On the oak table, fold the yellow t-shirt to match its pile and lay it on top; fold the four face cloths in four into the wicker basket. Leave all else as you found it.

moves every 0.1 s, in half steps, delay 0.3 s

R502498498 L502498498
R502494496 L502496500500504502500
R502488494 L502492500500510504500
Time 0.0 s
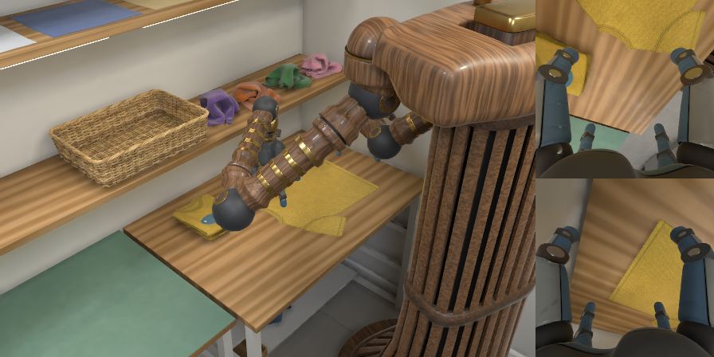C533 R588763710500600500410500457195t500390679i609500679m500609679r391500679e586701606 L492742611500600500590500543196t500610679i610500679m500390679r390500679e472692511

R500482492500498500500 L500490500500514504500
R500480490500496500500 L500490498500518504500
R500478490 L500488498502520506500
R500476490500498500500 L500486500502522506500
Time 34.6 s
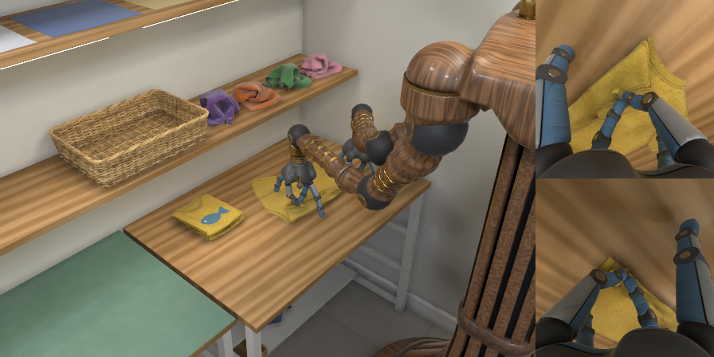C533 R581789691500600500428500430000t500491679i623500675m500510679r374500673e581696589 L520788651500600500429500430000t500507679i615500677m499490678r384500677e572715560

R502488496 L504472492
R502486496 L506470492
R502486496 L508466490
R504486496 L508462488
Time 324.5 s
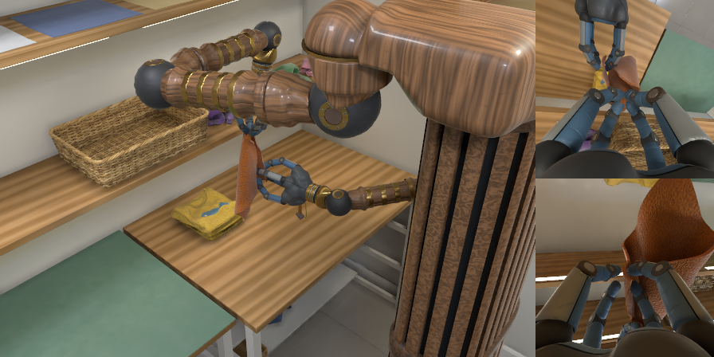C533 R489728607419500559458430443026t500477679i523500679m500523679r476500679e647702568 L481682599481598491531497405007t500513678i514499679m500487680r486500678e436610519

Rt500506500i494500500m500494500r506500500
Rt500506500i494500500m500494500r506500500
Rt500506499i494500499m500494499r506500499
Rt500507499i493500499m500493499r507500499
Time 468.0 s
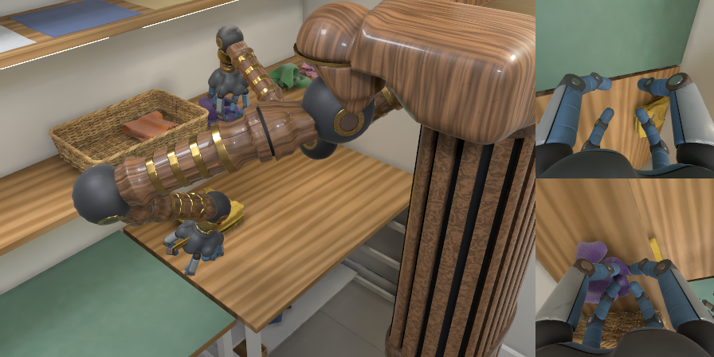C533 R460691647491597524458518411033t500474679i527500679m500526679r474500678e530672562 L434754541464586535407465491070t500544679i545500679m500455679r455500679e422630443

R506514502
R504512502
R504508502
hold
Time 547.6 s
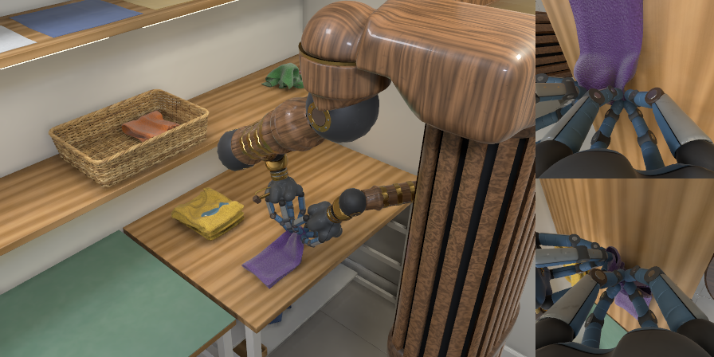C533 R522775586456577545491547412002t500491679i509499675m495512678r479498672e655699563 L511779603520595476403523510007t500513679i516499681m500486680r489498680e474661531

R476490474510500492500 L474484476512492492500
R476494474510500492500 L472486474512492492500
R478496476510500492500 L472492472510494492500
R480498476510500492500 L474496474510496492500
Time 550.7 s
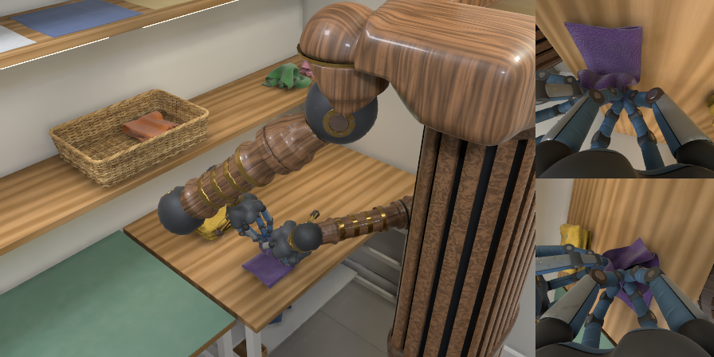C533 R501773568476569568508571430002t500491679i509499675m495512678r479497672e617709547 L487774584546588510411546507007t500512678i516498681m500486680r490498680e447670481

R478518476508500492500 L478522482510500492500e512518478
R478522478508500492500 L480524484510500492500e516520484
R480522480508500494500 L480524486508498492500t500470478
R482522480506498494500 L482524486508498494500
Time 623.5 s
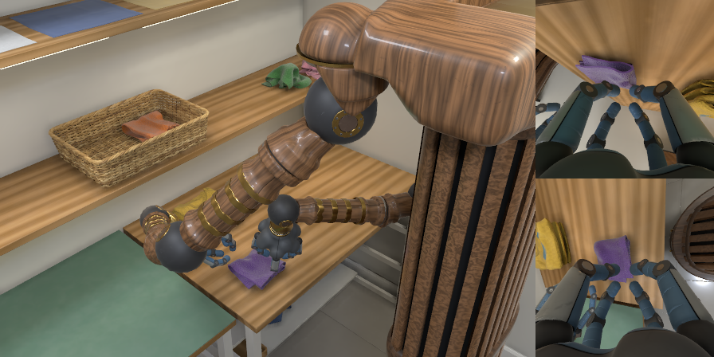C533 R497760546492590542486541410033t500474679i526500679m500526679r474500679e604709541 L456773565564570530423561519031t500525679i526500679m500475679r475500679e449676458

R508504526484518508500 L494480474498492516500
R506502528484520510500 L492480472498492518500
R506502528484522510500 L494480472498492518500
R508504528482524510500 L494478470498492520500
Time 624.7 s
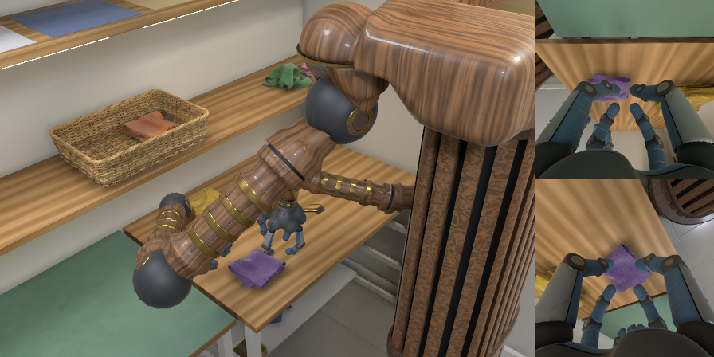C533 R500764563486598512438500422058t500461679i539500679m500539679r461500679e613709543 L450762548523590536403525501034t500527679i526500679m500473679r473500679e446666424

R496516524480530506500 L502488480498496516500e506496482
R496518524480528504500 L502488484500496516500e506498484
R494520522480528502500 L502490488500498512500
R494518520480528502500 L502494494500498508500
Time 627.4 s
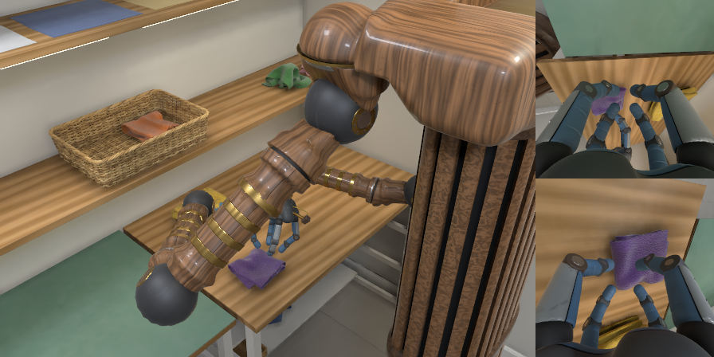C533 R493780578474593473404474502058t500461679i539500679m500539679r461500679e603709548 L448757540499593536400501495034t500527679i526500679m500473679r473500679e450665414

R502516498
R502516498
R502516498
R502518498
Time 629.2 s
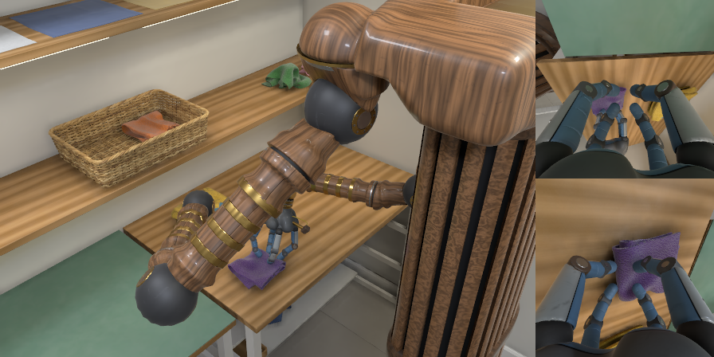C533 R492789577474593473404474502046t500467679i533500679m500534679r467500679e602709548 L448757540499593536400501495034t500527679i526500679m500473679r473500679e450665414

Rt500505500i493500499m500494500r506500500
Rt500505500i493500499m500494500r506500499
Rt500506499i493499499m500494499r507500499
Rt500506499i493499499m500494499r506500499
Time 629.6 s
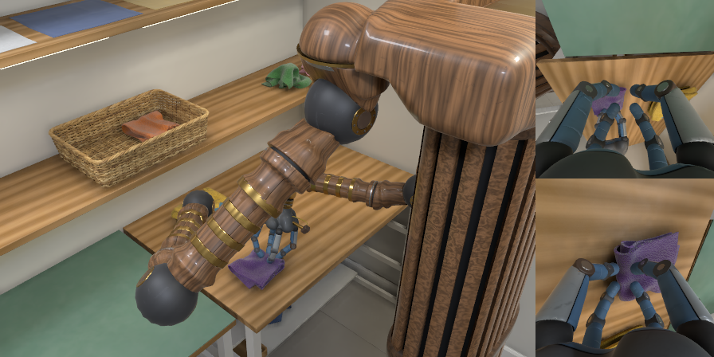C533 R492789577474593473404474502034t500473679i527501680m500527679r474500680e602709548 L448757540499593536400501495034t500527679i526500679m500473679r473500679e450665414

R502500498t500506500i497499499m500494500r506500500
Rt500506500m500495500r506500500
R502500500t500506499m500494499r507500499
Rt500507499m499493499r508500499
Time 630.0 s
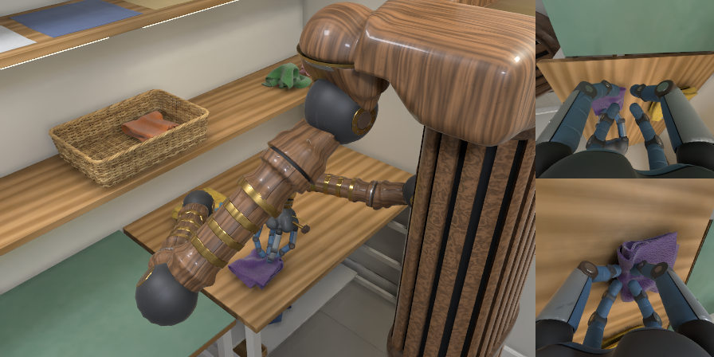C533 R492789577474593473404474502023t500478679i525501681m500521679r479500679e602709548 L448757540499593536400501495034t500527679i526500679m500473679r473500679e450665414

Rt500507499i498499499m499493499r508500498
Rt500503499m499493499r503499498
Rt500503498i497499498m499496498r506499497
Rt500515492i480499490m499479488r523499487
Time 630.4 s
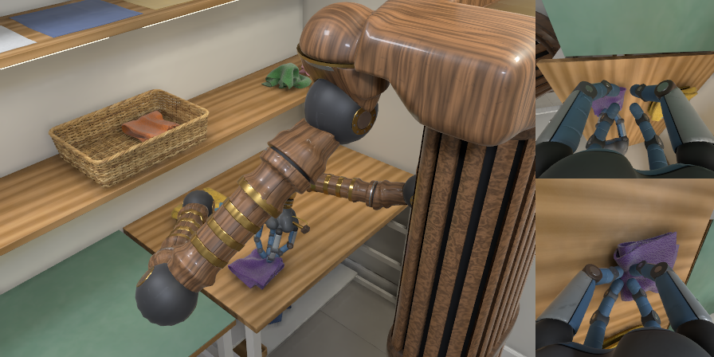C533 R492789577474593473404474502015t500483680i523501680m501518680r482501681e602709548 L448757540499593536400501495034t500527679i526500679m500473679r473500679e450665414

Rt500526484i465499478m499464474r539500474
Rt500534476i457500467m498454462r548500461
Rt500532477r546499462
R502500498m498456463
Ri460499469
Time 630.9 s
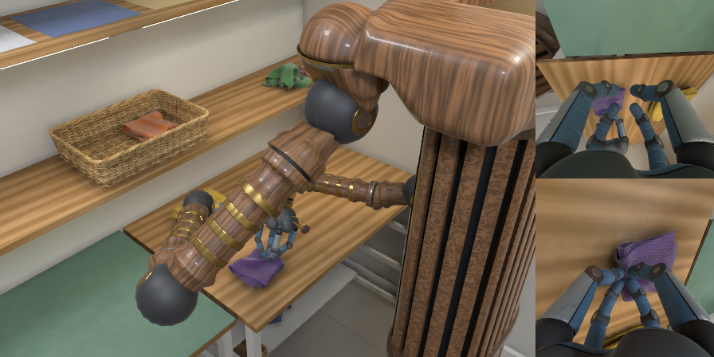C533 R492789577474593473404474502009t500486679i518501678m502515680r485501680e602709548 L448757540499593536400501495034t500527679i526500679m500473679r473500679e450665414

R500502498
hold
R500502498
hold
R500502498
R500502498
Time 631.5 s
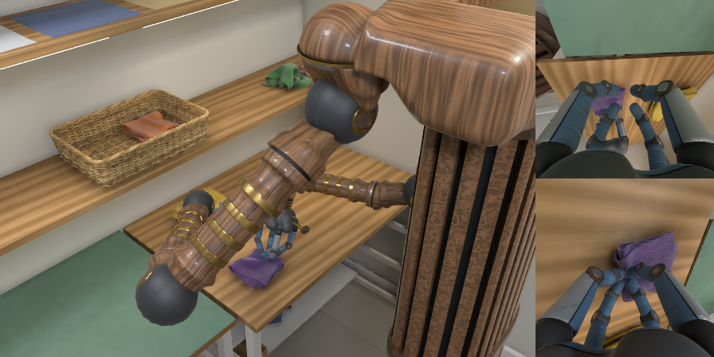C533 R492789577474593473404474502007t500488679i518501677m502514680r485501680e602709548 L448757540499593536400501495034t500527679i526500679m500473679r473500679e450665414

R500502498
R500502498
R500502496
R500504496
hold
R500504498
hold
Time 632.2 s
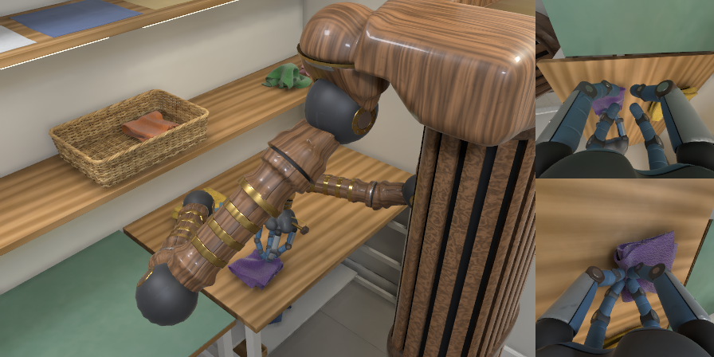C533 R492789576474593473404474502007t500488679i518501677m502514680r485501680e602709548 L448757540499593536400501495034t500527679i526500679m500473679r473500679e450665414

R500504496
hold
R500504498
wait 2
R500494498502500500500
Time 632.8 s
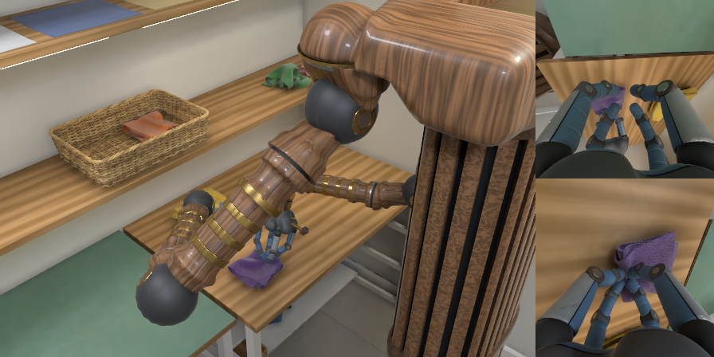C533 R491789576474593473404474502007t500488679i517501677m502515680r486501679e602709548 L448757540499593536400501495034t500527679i526500679m500473679r473500679e450665414

R500484498504500498500
R500478498504500496500
R500472498504500496500
R498468496506498496500
R500468496506496494500
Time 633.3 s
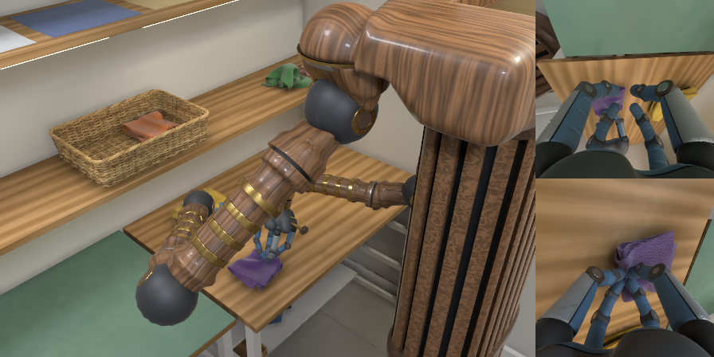C533 R491788576475593474403474502007t500488679i517501677m502514680r486501679e602709548 L448757540499593536400501495034t500527679i526500679m500473679r473500679e450665414

R498470496508496494500
R496474496508496494500
R496476494508494496500
R496478492508492496500
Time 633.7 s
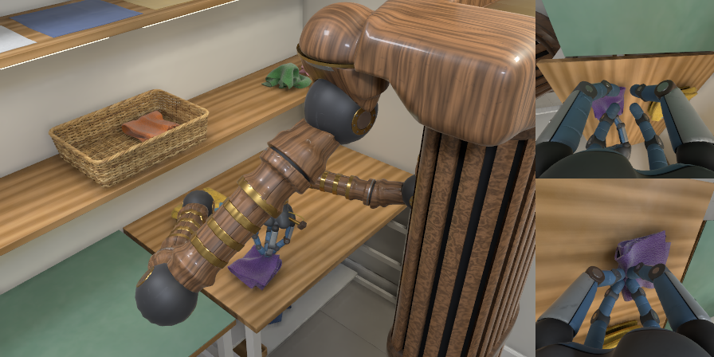C533 R491782575479595478402478500007t500488678i517501677m502514680r486501680e601709548 L448757540499593536400501495034t500527679i526500679m500473679r473500679e450665414

R498482494506492494500
R498486496506494496500
hold
hold
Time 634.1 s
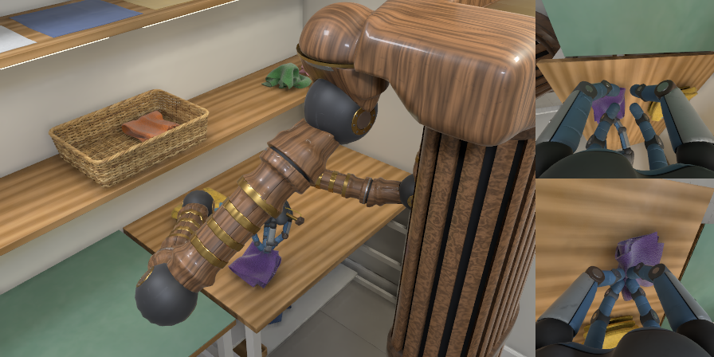C533 R490777574483597483402482494007t500488678i517501677m501514680r485500680e599708548 L448757540499593536400501495034t500527679i526500679m500473679r473500679e450665414

R502498500
hold
hold
R500492498502496500500
R498484494504494500500
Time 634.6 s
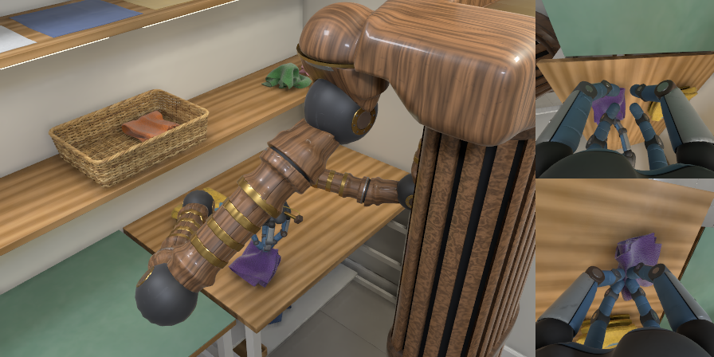C533 R489775574485598485402484491007t500488678i517501677m501514680r485500680e598708548 L448757540499593536400501495034t500527679i526500679m500473679r473500679e450665414

R496478490506492500500
R494474490508490500500
R494472488508490500500
R494472488508490500500
R494472490508490500500
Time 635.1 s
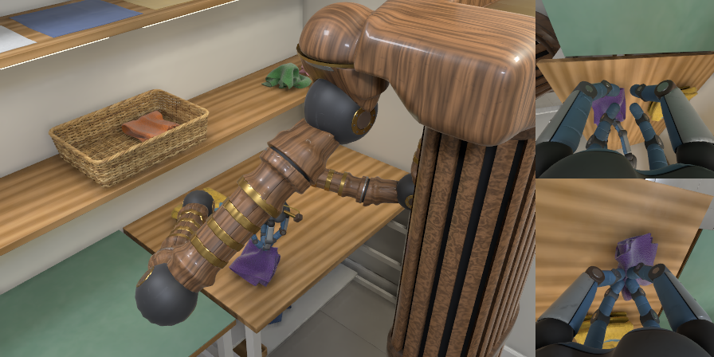C533 R488772573486598487402484487007t500488678i517501677m501514680r485500680e597708548 L448757540499593536400501495034t500527679i526500679m500473679r473500679e450665414

R494472490508490500500
R496478490508492500500
R498482492506494500500
R500490496502496500500
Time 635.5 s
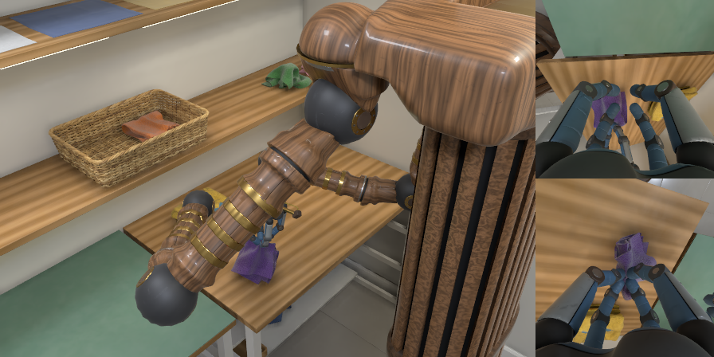C533 R486766570487599493403485478007t500488678i517501677m501514679r485500680e596708548 L448757540499593536400501495034t500527679i526500679m500473679r473500679e450665414

hold
hold
hold
hold
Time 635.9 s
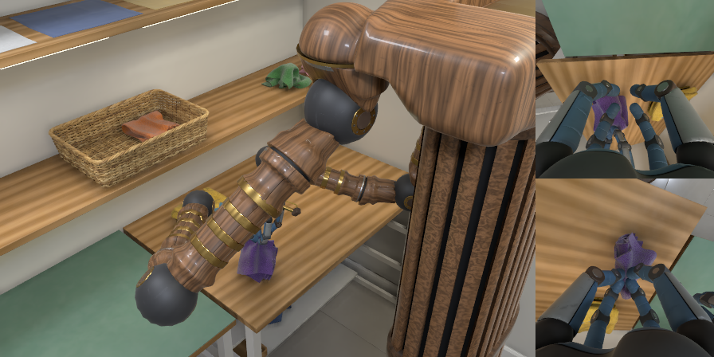C533 R485763569487599496405487473006t500488678i517501677m501514679r485500680e595708547 L448757540499593536400501495034t500527679i526500679m500473679r473500679e450665414

hold
R504504502500502500500
R506510506498504500500
R508516508494506500500
R510518508494508500500
R510520508494510500500
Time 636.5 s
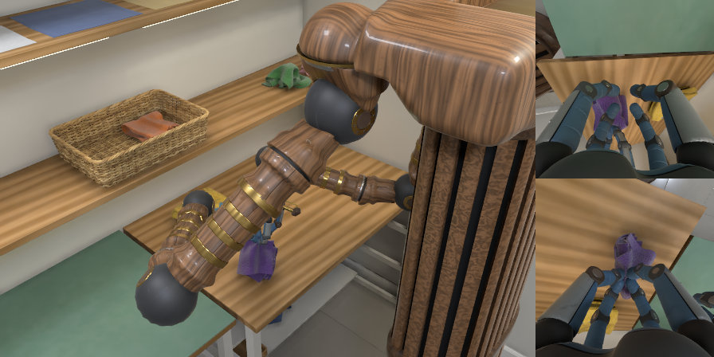C533 R485763569487599496404487474006t500488678i517501677m501514679r485500680e595708547 L448757540499593536400501495034t500527679i526500679m500473679r473500679e450665414

R510522510492510500500
R512524510492510500500
R512524510492510502500
R512524512492508502500
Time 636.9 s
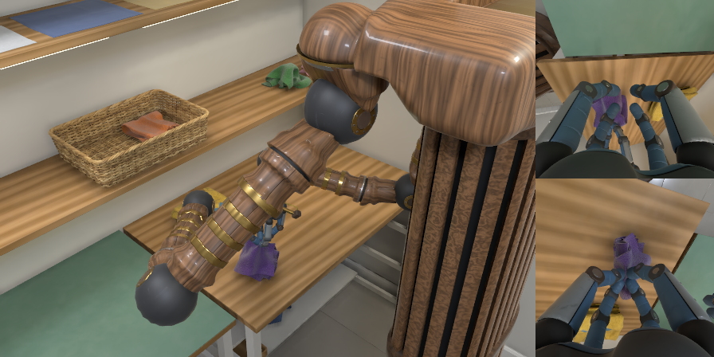C533 R486767571487599492403486480006t500488678i517501677m501514679r485500680e596708548 L448757540499593536400501495034t500527679i526500679m500473679r473500679e450665414

R512524512492508502500
R512524510490510502500t500530478
R512524512490510504500
R512524512490508506500
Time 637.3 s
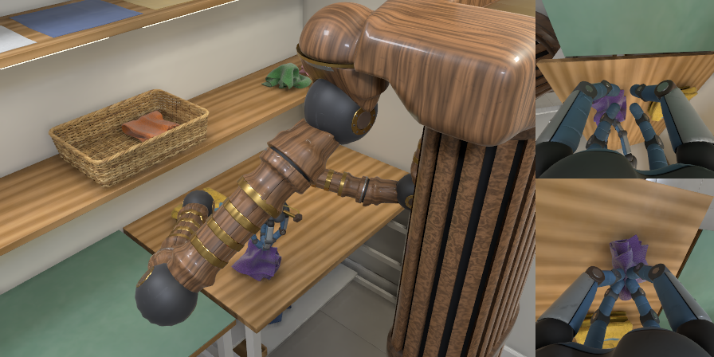C533 R488773573486598487402485488006t500488678i517501677m501514679r485500680e597708548 L448757540499593536400501495034t500527679i526500679m500473679r473500679e450665414

R512524510490508508500
R512524508492508508500
R510524508492506508500
R508524506492502508500
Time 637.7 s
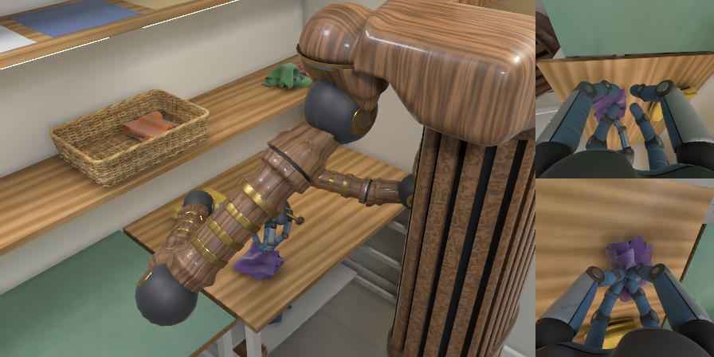C533 R490779575482597481402481496006t500488678i517501677m502514680r486500680e599708548 L448757540499593536400501495034t500527679i526500679m500473679r473500679e450665414

R508524506494500506500
R508522504496500504500
R508520502496500504500
R506512502
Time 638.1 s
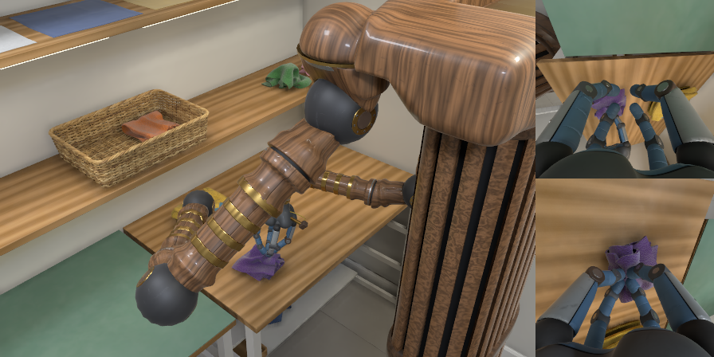C533 R492784577476594475403476501006t500488678i517501677m502514680r486501679e602709548 L448757540499593536400501495034t500527679i526500679m500473679r473500679e450665414

hold
hold
R504494502
R506484504
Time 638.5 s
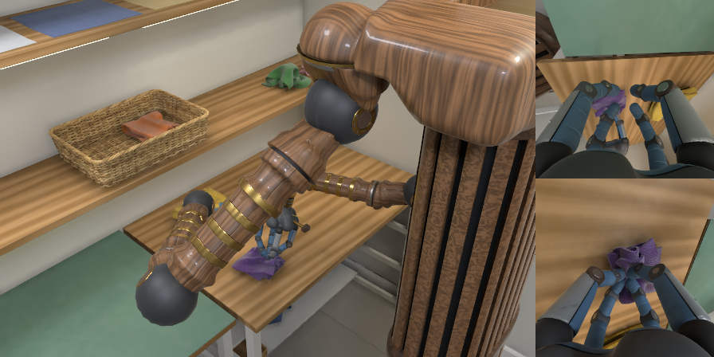C533 R492788577474593473404473502006t500489678i517501677m502514680r486501679e603709548 L448757540499593536400501495034t500527679i526500679m500473679r473500679e450665414

R508478504
R508474504498500502500
R508472506
R510472508496500504500
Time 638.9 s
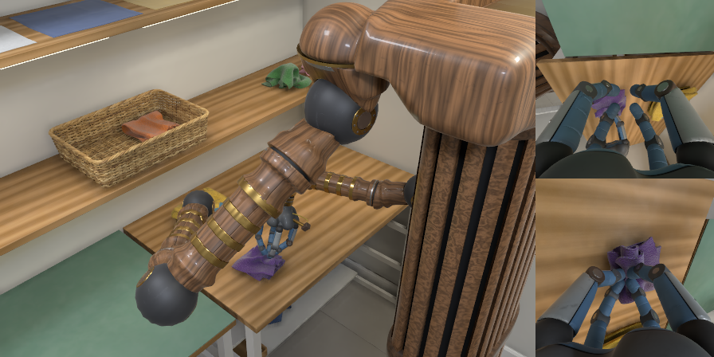C533 R493786578474593473404473502006t500489678i517501677m502514680r486501680e603709548 L448757540499593536400501495034t500527679i526500679m500473679r473500679e450665414

R514476512496500504500
R518482514494500506500
R518490516492500508500
R522498520492498508500
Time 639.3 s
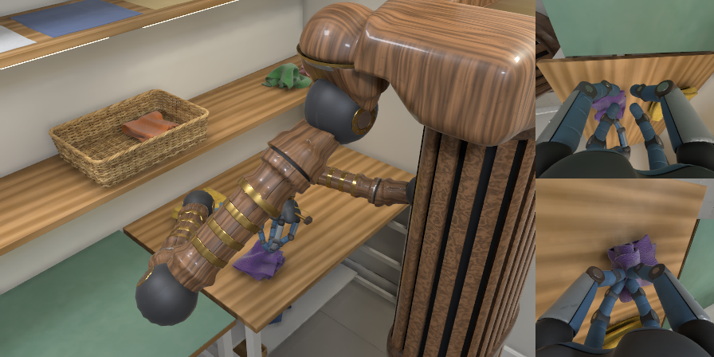C533 R494780579472592471404472503006t500489678i517501677m502514680r486501679e605709548 L448757540499593536400501495034t500527679i526500679m500473679r473500679e450665414

R524504520490500508500
R524508520490500510500
R524512518490500510500
R522516518492500508500
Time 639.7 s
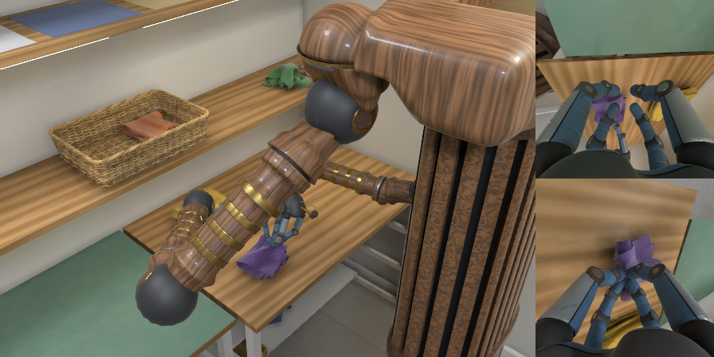C533 R498778583468589467406467504006t500489678i517501677m502514680r486501679e607709548 L448757540499593536400501495034t500527679i526500679m500473679r473500679e450665414

R518516516494500506500
R516514514494500506500
R516514512494500506500
R514514512496500506500
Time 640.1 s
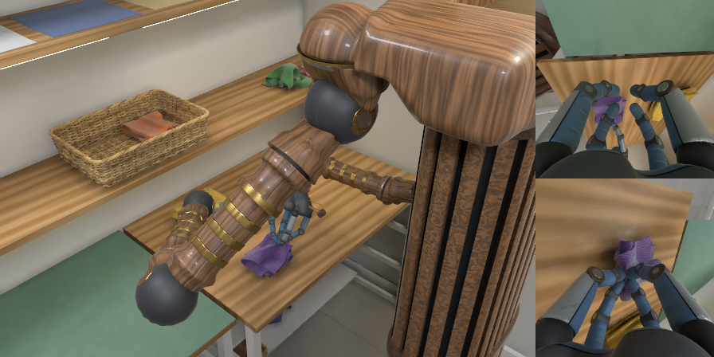C533 R502781586462584461408461507006t500489678i517501677m502515680r486501679e609709548 L448757540499593536400501495034t500527679i526500679m500473679r473500679e450665414

R512512510496500504500
R512510508496500504500
hold
hold
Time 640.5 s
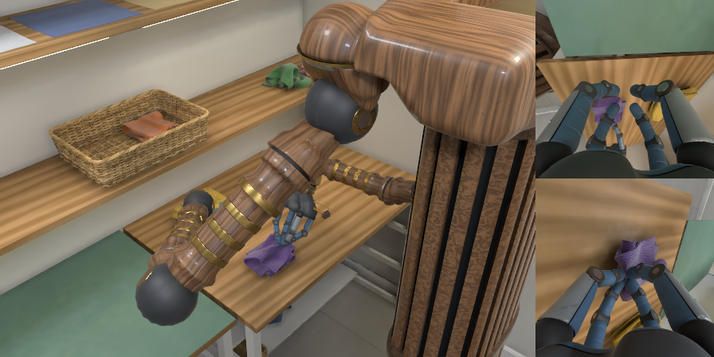C533 R505784589458580457410458508006t500489678i517501677m502515680r486501679e609709548 L448757540499593536400501495034t500527679i526500679m500473679r473500679e450665414

hold
hold
hold
hold
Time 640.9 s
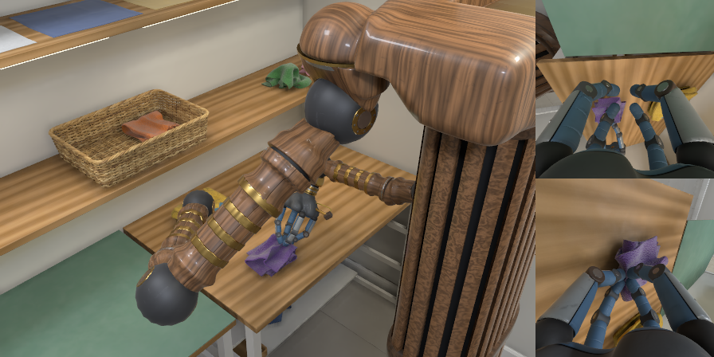C533 R506785590457579456411456509006t500489678i517501677m502515680r486501679e609709549 L448757540499593536400501495034t500527679i526500679m500473679r473500679e450665414

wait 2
Rt500524482i465499473m498461468r540499468
Rt500504492i486499488m498484485r516499485
Rt500480500i512499499m498514497r486499497
Rt500477501i522499502m498525500r475500500
Rt500471503i526500504m499529502r472500502
Rt500485502i517500503m500519502r481500503
Rt500494501i505500501m500506501r494500501
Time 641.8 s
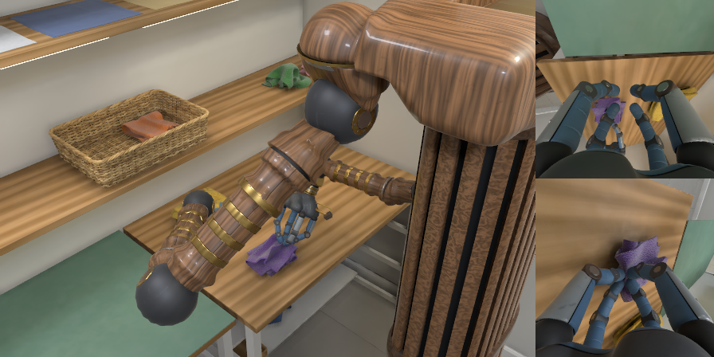C533 R506785590457579456411456509012t500484675i518500675m501516676r484500676e609709549 L448757540499593536400501495034t500527679i526500679m500473679r473500679e450665414

hold
Rt500505498i494500498m500494498r506500498
Rt500510496i486500495m500486495r514500495
Rt500512496i483500494m500483494r516500494
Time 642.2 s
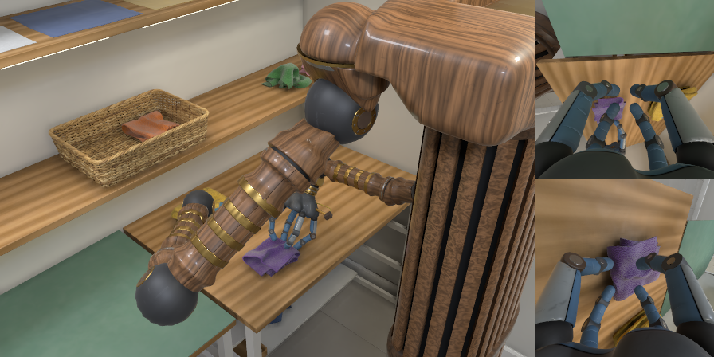C533 R506785590457579456411456509063t500459679i541500679m500541679r459500679e609709549 L448757540499593536400501495034t500527679i526500679m500473679r473500679e450665414

Rt500507498i490500497m500490497r510500497
Rt500502500i498500500m500498500r502500500
Rt500499501i503500502m500503502r497500502
R506494502t500498502i505500503m500505503r495500503
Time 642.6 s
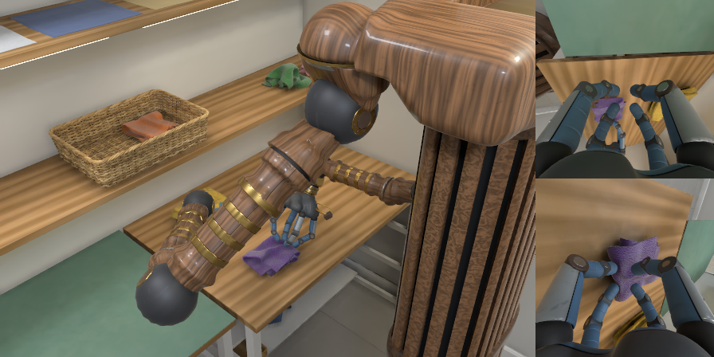C533 R506785590457579456411456509038t500470675i527500674m500527674r473500674e609709549 L448757540499593536400501495034t500527679i526500679m500473679r473500679e450665414

R510484508t500497502i505500503m500505503r495500503
R514476512m500504502
R516470514t500494502i508500502m500508502r493500502
R516468514t500493502i509500502m500509502r492500502
R514466514500500498500t500494501
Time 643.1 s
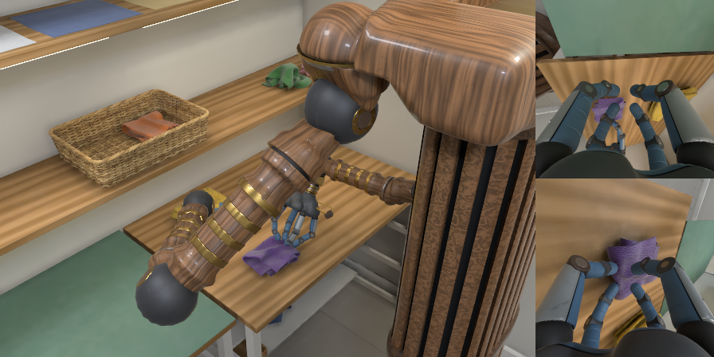C533 R507784591457579456411456509042t500468677i530500677m500530676r470500676e609709548 L448757540499593536400501495034t500527679i526500679m500473679r473500679e450665414

R514466510502500496500
R512470506506500496500m500501500
R508474502508500492500r499500500
R506476498510500490500
